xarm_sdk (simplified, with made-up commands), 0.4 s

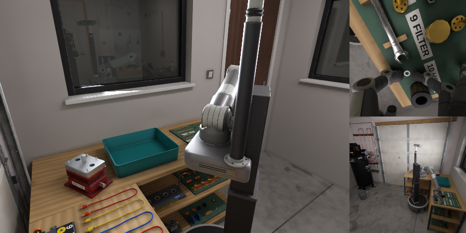R 47 -642 15, 0 0 -100, 50 -86 0, 18, tips 0 -22 158, 30 124 157, 0 19 160, -30 124 157. Base. Camera -109 867 753, 37 -86 -35, -92 -40 0
arm.set_servo_cartesian([47.4, -641.5, 15.3, -179.9, 0.2, 30.1])
arm.set_gripper_position(99)
arm.move_thumb(0.0, -21.7, 157.7)
arm.move_index(30.3, 124.4, 157.0)
arm.move_middle(0.0, 19.3, 159.8)
arm.move_ring(-30.3, 124.4, 157.0)
base.move(0.0, 0.0, 0.0)

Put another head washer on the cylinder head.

arm.set_servo_cartesian([47.8, -641.1, 14.3, -180.0, 0.3, 30.1])
arm.set_gripper_position(51)
arm.move_thumb(0.0, -16.6, 157.6)
arm.move_index(30.3, 124.5, 157.5)
arm.move_middle(0.0, 15.3, 159.7)
arm.move_ring(-30.3, 124.4, 156.9)
base.move(0.1, 0.0, 0.0)
